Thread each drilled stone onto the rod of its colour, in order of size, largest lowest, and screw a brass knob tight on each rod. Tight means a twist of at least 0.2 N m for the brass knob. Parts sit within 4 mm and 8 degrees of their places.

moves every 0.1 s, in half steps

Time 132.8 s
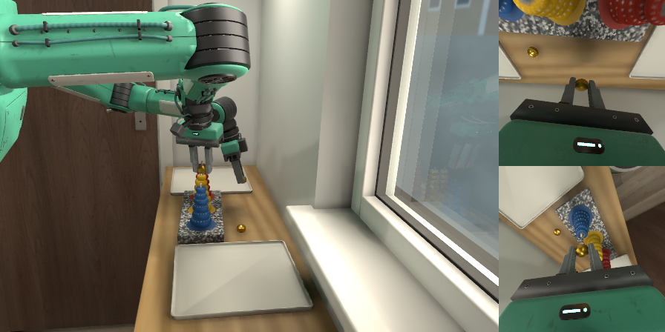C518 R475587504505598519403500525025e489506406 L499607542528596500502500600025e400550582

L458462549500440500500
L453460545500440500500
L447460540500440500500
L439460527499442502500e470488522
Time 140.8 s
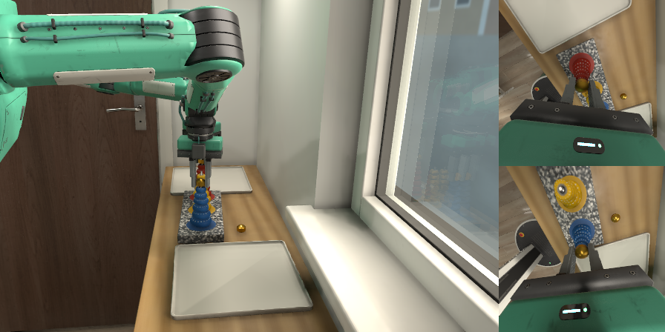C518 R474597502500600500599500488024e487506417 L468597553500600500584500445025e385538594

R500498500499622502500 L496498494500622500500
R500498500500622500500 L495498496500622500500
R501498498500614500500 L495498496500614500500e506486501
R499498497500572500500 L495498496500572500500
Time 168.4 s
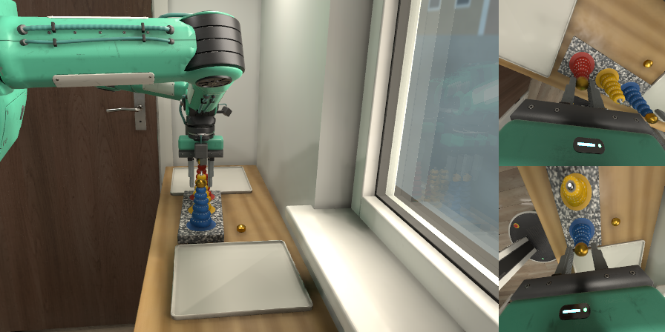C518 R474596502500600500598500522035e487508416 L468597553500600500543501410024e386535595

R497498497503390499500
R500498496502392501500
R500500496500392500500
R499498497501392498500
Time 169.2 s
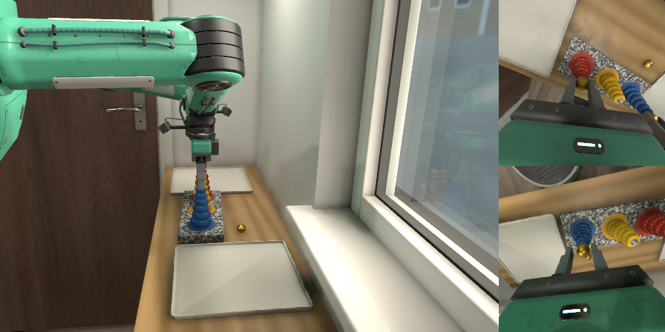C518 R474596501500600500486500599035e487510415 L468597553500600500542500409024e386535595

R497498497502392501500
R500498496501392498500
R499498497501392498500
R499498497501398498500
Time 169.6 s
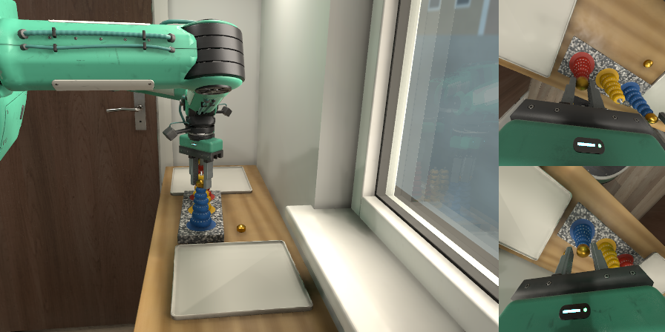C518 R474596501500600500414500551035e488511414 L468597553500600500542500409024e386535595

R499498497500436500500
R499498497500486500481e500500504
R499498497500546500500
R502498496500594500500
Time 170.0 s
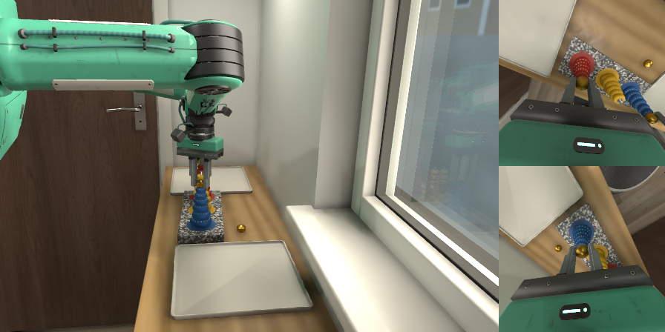C518 R474596501500600500405500531024e488511415 L468597553500600500542500409024e386535595

R502498496500618500500e498494504
R502498496500622500500
R502498495500624500490
R504498495500620500500
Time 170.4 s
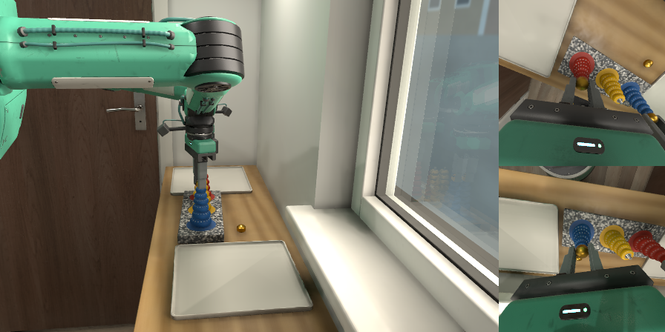C518 R473596502500600501467499595024e487510415 L468597553500600500542500409024e386535595

R500498496500494500500 L499498497500500500500
R500498496
R498498495500470500500
hold
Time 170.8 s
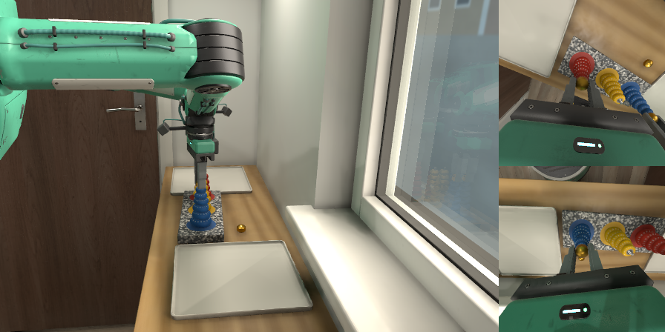C518 R474596502500600501466499594024e487511415 L468597553500600500542500409024e386535595

hold
R500500496500546500500
R500504496498594499500e498500510
R500504496498616499500
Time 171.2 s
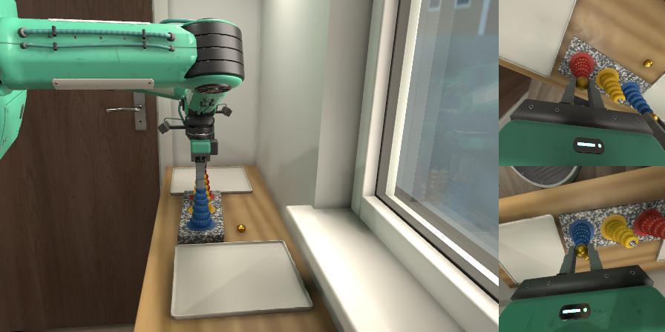C518 R474596502500600501485499599024e487510415 L468597553500600500542500409024e386535595

R501504494497612501500
R501504494499578502500
R501502494500542500490
hold
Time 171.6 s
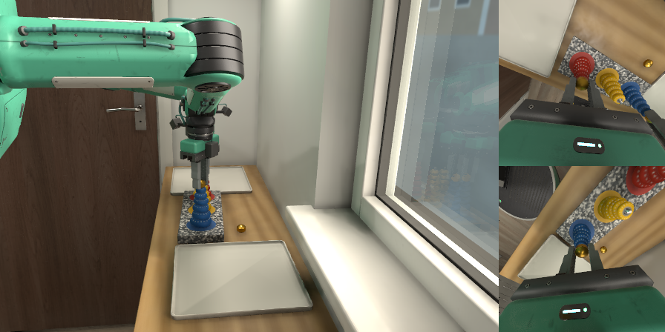C518 R474597502500600500548500587025e487510415 L468597553500600500542500409024e386535595

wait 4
R499498497500500500500
hold
hold
hold
R499498497500500500510 L500498496500500500511
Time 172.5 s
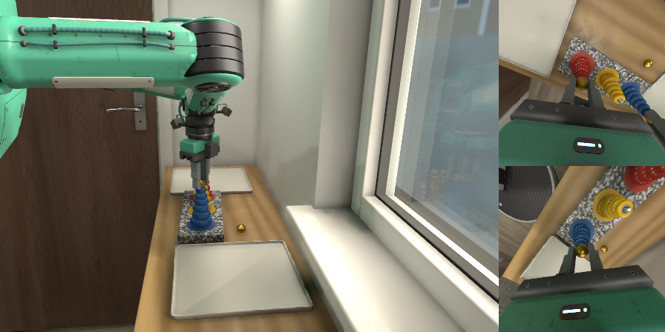C518 R474597502500600500550500587025e487510415 L468597553499600500542500409024e386535595

hold
hold
hold
R497492497 L498492499
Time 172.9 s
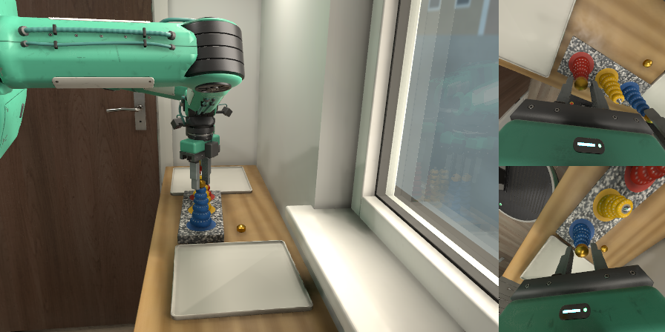C518 R474597502500600500550500587035e487510415 L468597552499600500542500409035e386535595

R497478497500502500500 L498482499
R502458496500498500500 L496468498
R508434497500486500503 L494452499
R522424501500472500500 L482446505500500500535
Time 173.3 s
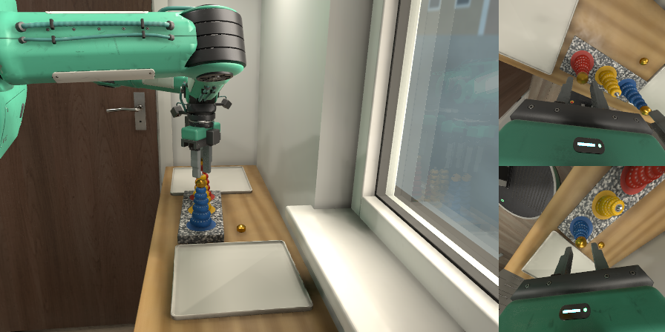C518 R475586502500600500544500590038e488506414 L467590553500600500542500409036e385532595

R544438505500460500500 L460456515
R559466509500452500500 L437472527
R561496510500450500500 L429488531
R556518508500450500500 L426496532
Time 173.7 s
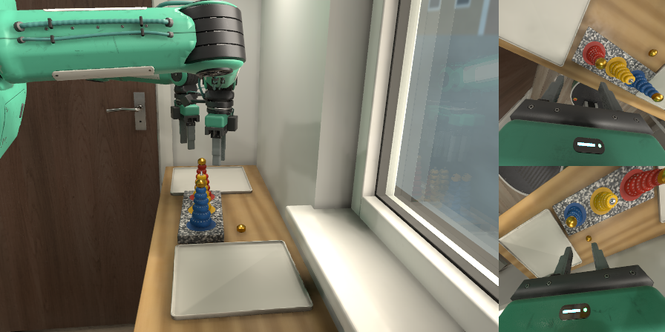C518 R487581505500600500511500599038e488504414 L454585559500600500542500409070e374529600

R549534504501448498500 L426498532
R539546502501448498500 L427496531502500501500
R528552502501448498500 L425496530
R522556501501448498500 L427496531
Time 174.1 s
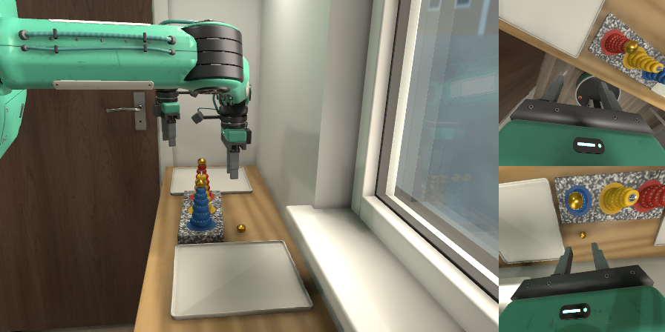C518 R495591506500600500473500596038e487511416 L439585565500600501542501409070e357526604

R519560502501448498500 L431496532
R515562500500450500500 L435498528
R514560498500454500500 L444498523
R513556499503458499500 L454496519
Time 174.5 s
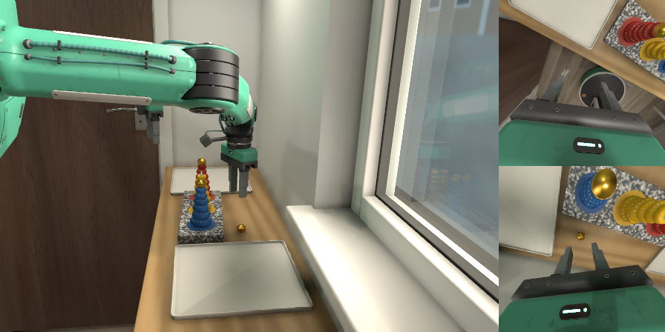C518 R499604506500600500442500581038e486520418 L426585571500600501542501409070e341521604

R512552499503464499500 L462496516
R510546498500470500500 L470498513
R507538499500478500500 L476498509
R504532500501484498500 L480498506
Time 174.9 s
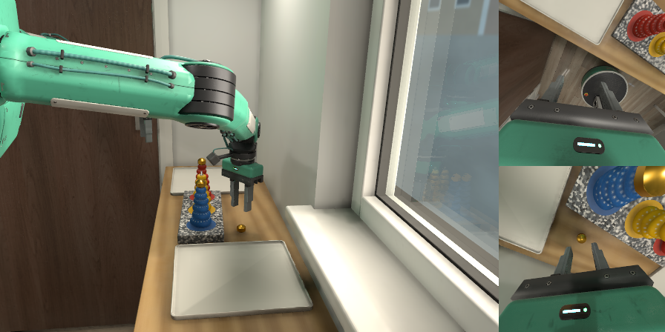C518 R501614507500600500427500568038e484527420 L420585574500600500542501409070e334519604

R505524498501490498500 L485496504
R503516497 L488496501
R501510498500498500500 L493498501
R499504497 L496498500
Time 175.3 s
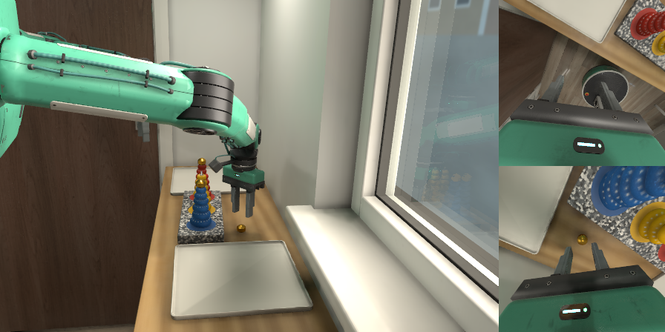C518 R502618507500600500424500565038e483529422 L418585575499600500542501409070e331518603

R499500497 L496498498
hold
hold
R499514497 Le502514501
R499530497
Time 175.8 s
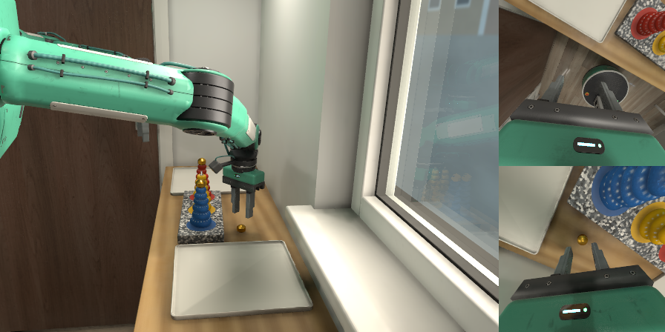C518 R502619507500600500424500565038e483531422 L418585575500600501542501409070e331518603

R498540499
R498536499
R497534497
R499526497
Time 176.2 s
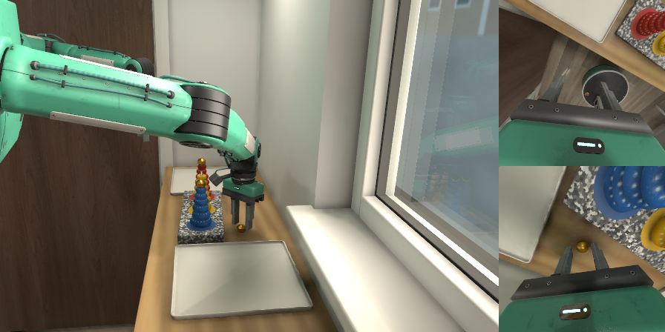C518 R502627507500600500424500565038e482536423 L418584575499600500542501409070e330519603

R497518497
R499512497
hold
hold
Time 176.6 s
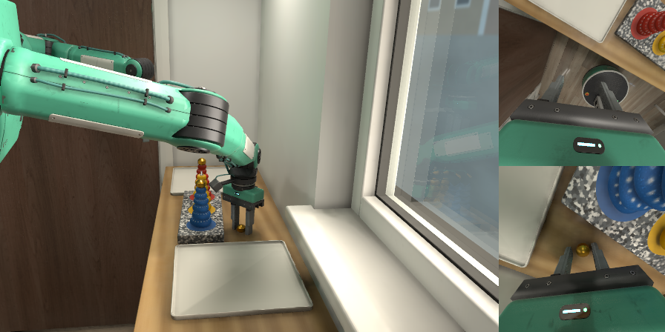C518 R502630507500600500424500565038e481538424 L418585575499600500542501409070e331519603

hold
R499498497500500500479
hold
hold
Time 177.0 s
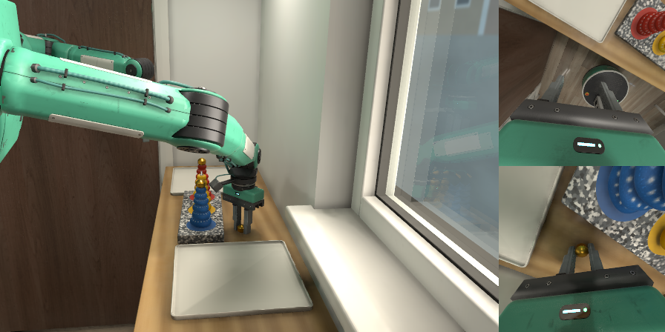C518 R502630507500600500424500565025e481538424 L418584575499600500542501409070e331519603

hold
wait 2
R496480498
R496462500500502500500
R485440509500506500500
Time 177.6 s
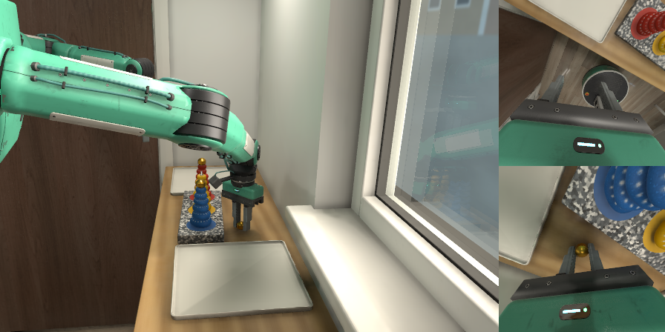C518 R501627507500600500424500565025e482536423 L418585575499600500542501409070e331519603

R472426518500512500500
R458420529500520500500
R449424536500526500500
R444428541500530500500
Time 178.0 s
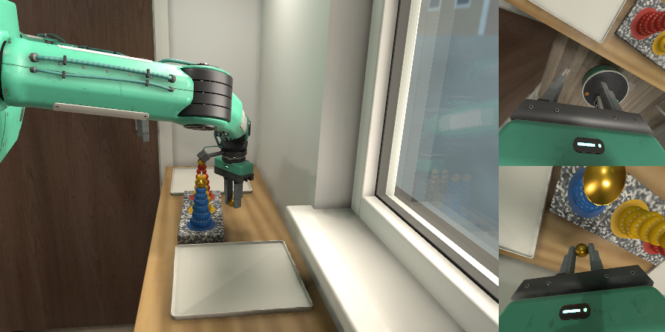C518 R493612513500600500434500575025e483527425 L418584575499600500542501409070e330519603

R443430542502530501500
R444432541502528501500
R449436536500526500500
R456444530499522502500
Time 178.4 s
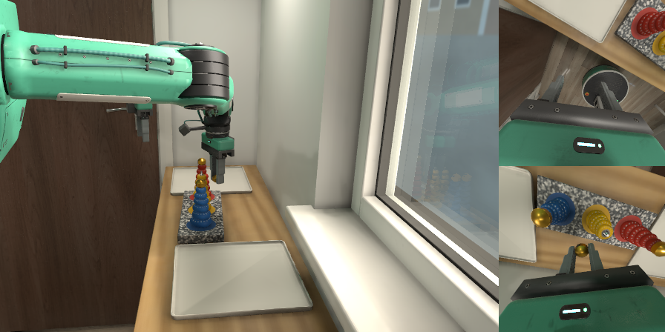C518 R482598522501600500451500587025e481520431 L418585575499600500542501409070e331519603

R462454525499516502500
R472464518500510500500
R478470514500506500500
R482478510502504501500
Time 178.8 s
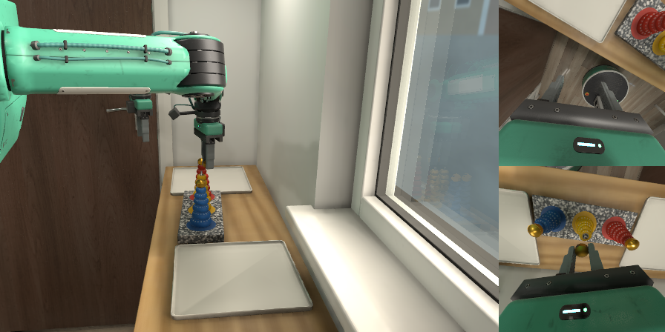C518 R476590526500600500459500591025e479516435 L418585575499600500542501409070e331519603

R487484505
R492490503
R495492502
hold
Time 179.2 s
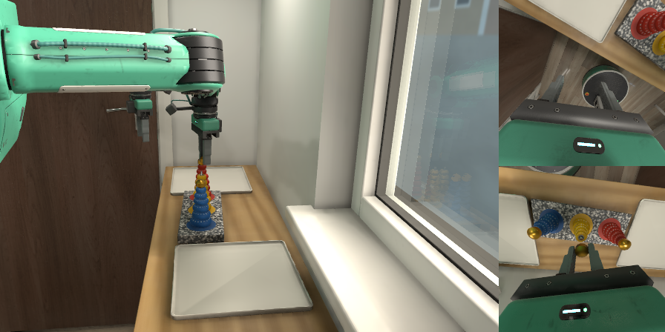C518 R474588528500600500460500591025e479515436 L418584575499600500542501409070e331519603

hold
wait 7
R494500495
R490504493
R486510492
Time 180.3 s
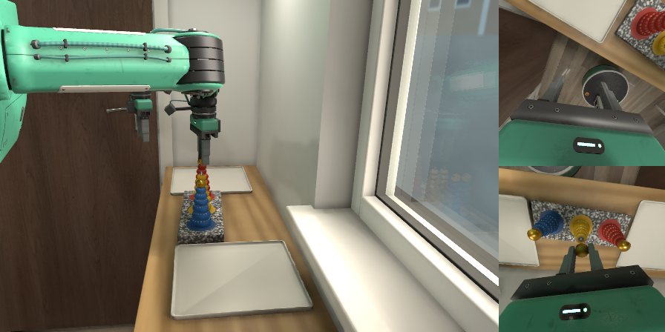C518 R473588527500600500460500591025e479515436 L418585575499600500542501409070e331519603

R486514492
R490514493
R495512496
R499510497
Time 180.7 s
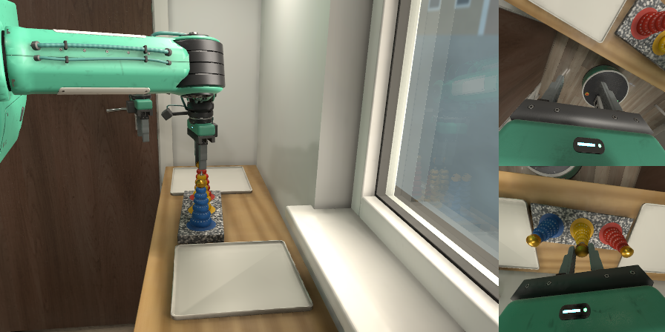C518 R471592527500600500460500591025e479516436 L418584575499600500542501409070e331519603

R501510498
R503508499
R503508499
R501508498
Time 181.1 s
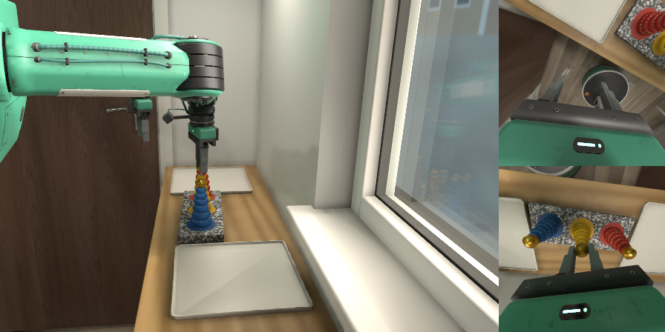C518 R472594527500600500460500592025e479518436 L418585575499600500542501409070e331519603

R497510497
R497506497
hold
R498498495
hold
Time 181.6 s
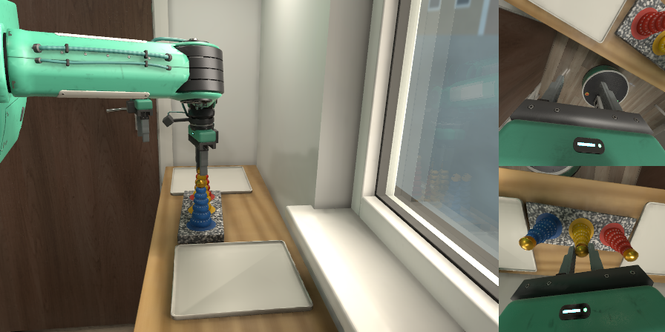C518 R472596527500600501460499591025e478519436 L418585575499600500542501409070e331519603

hold
R498502495498550499500
R496504494498598499500e496494509
R496504494499620502500
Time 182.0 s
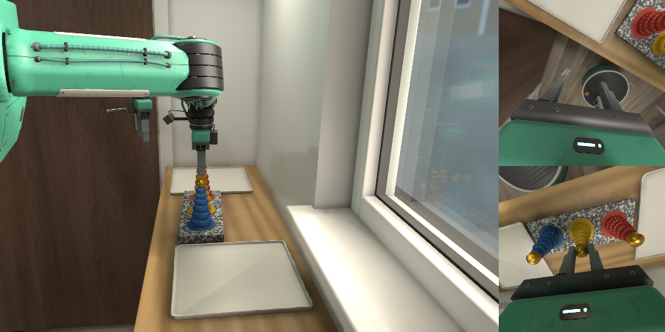C518 R472596527501600500493500600025e478518437 L418584575499600501542501409070e331519603

R496504494499622502500
R496504494499624502500
R496504494499624502500
R494504493499622502500
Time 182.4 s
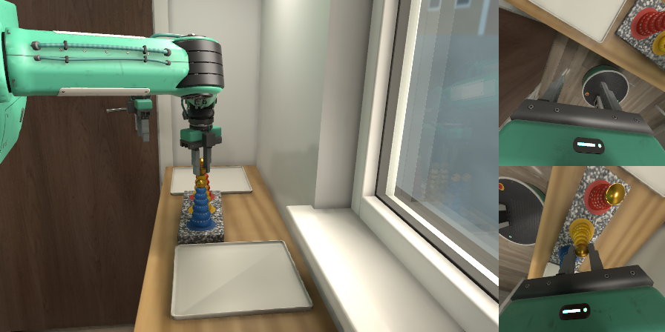C518 R472596527500600501580499560025e478517437 L418584575499600500542501409070e331520603

R494504493499622502500
R494504493499624502500
R494504493499624502500
R494504493498624504500
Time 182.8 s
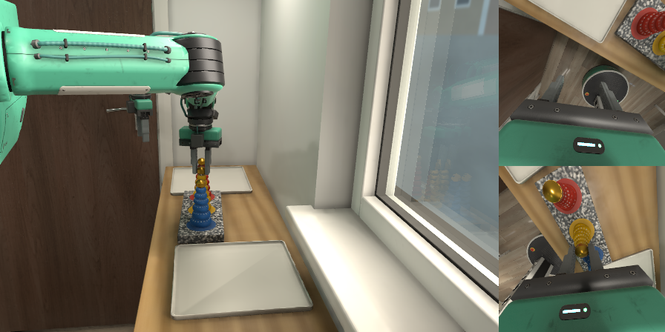C518 R471596527501600501597499476025e478516437 L418585575499600500542501409070e331520603

R494504495498622504500
R494504495499622502500e494492513
R494504495499624502500e494490513
R494504495499624502500e495496511
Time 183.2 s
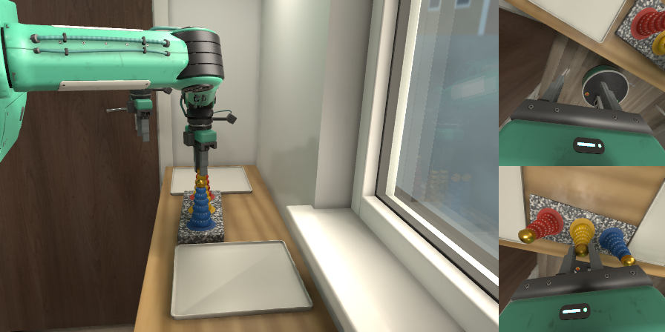C518 R471596527501600501542500409025e478514437 L418585575499600500542501409070e331519603

R495504496498622504500
R495504496498622504500
R495504496499616502500
R495504496499574502500
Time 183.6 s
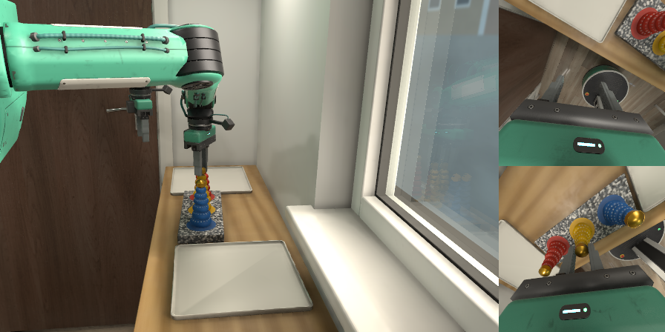C518 R471596527501600501462501408025e478512438 L418585575499600500542501409070e331519603

R495504496499518502510
R496502494500456500500
R498500495500408500500
R500496496500386500500
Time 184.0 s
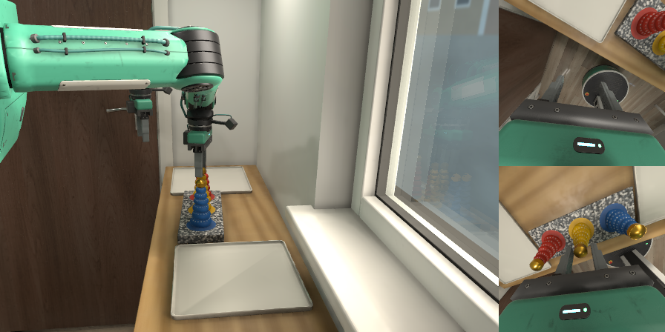C518 R471597526500600500490500400035e478513438 L418584575499600500542501409070e331519603

R499498497500380500500
R499498497501378498500
R499498497501378498500
R499498497500378500500
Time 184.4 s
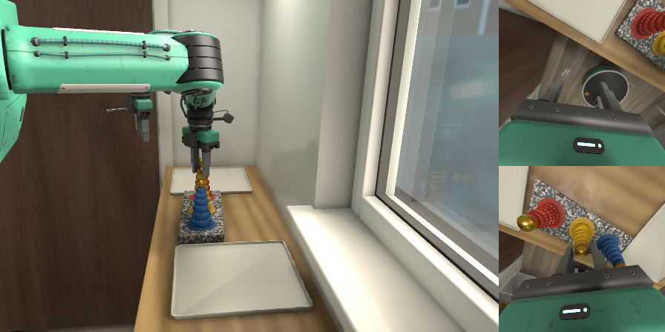C518 R471596526500600500578500437035e478515437 L418584575499600500542501409070e331519603

R499498497502378501500
R498498499502378501500
R499498497501378498500
R499498497501378498500
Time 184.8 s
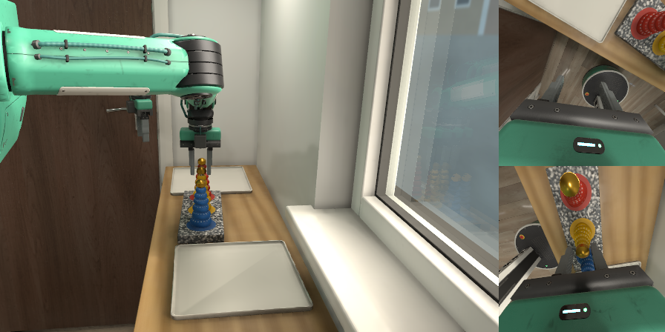C518 R471596527500600500598500522035e478517437 L418584575499600500542501409070e331519603

R499498497500378500500
R499498497502378501500
R499498497502378501500
R499498497501378498500
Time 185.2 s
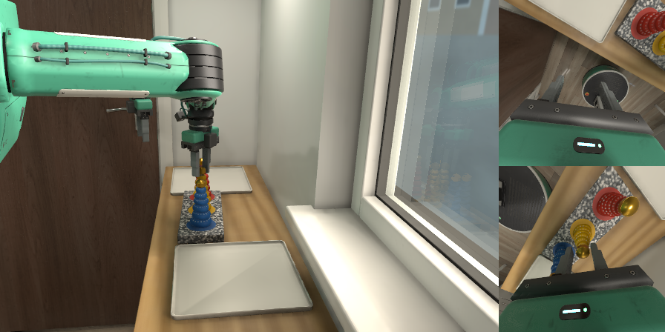C518 R471596527500600500554500584035e478518436 L418585575499600500542501409070e331519603

R499498497501380498500
R497498497500380500500
R499498497500386500500
R499498497500428500500
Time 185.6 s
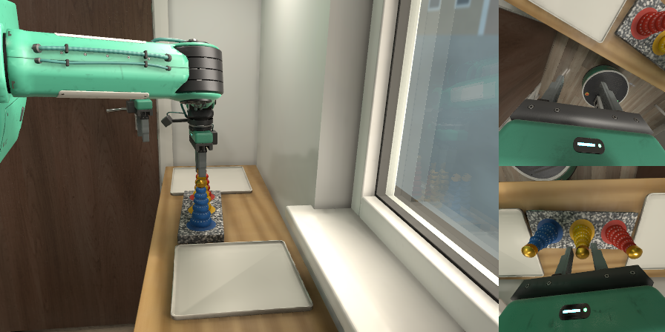C518 R471596527500600500464500593035e478519436 L418584575499600500542501409070e331519603

R499498497500482500482
R497500497500546500500e498496505
R499500497500594500500
R500500496500616500500
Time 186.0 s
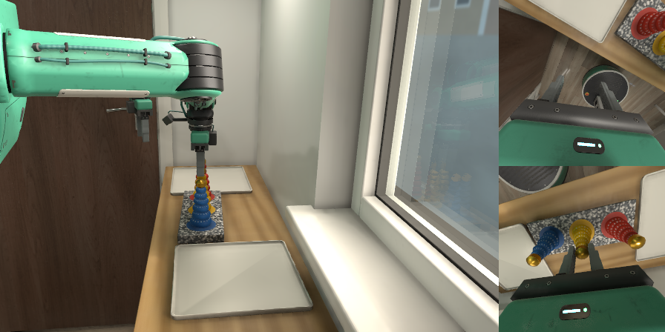C518 R471596527500600500493500600025e478518437 L418585575499600500542501409070e331519603

R498500495500622500500
R498500495500624500490
R499500493499622502500
R499500493499622502500
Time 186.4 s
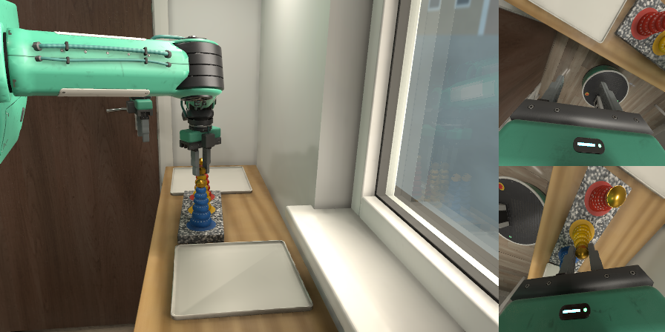C518 R471597527500600501580500561025e478518437 L418585575499600500542501409070e331519603

R497500492499624502500
R497500492497624501500
R497500492497622501500e496492505
R495500491499622502500
